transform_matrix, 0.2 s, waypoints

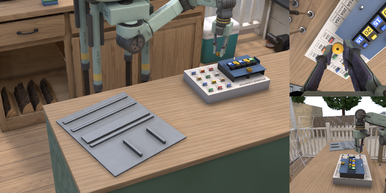R 512 331 1024, 0 -1 -100, 79 61 -1, 23. Base. Camera 2031 -745 2005, -75 34 -56, 41 91 2
matrix: -0.615 0.788 -0.003 0.512 0.788 0.615 -0.011 0.331 -0.007 -0.009 -1.000 1.024; gripper: 0.023
base: 0.000 0.000 0.000

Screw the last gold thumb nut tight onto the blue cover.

matrix: -0.843 0.538 0.005 0.510 0.538 0.843 0.001 0.386 -0.004 0.003 -1.000 1.021; gripper: 0.000
